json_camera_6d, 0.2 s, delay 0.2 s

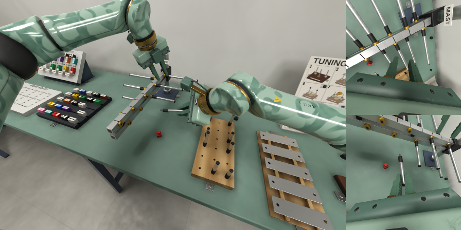R 29 -14 446, -52 15 84, 18 -94 28, 9. L -46 -161 501, 27 51 82, 78 -61 13, 28. Base. Head 17 43. Camera 430, 0 -73 -68
{"right": {"position": [0.029, -0.014, 0.446], "rotation": [-0.837, -0.296, -0.461, 0.182, -0.944, 0.276], "gripper": 0.009}, "left": {"position": [-0.046, -0.161, 0.501], "rotation": [-0.568, -0.601, 0.563, 0.778, -0.615, 0.128], "gripper": 0.028}, "base": [0.000, 0.000, 0.000], "head": [0.299, 0.750]}

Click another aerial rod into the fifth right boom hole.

{"right": {"position": [-0.010, -0.046, 0.472], "rotation": [-0.690, -0.386, -0.612, 0.285, -0.922, 0.261], "gripper": 0.000}, "left": {"position": [-0.046, -0.162, 0.501], "rotation": [-0.568, -0.600, 0.563, 0.778, -0.616, 0.128], "gripper": 0.028}, "base": [0.000, 0.000, 0.000], "head": [0.300, 0.749]}
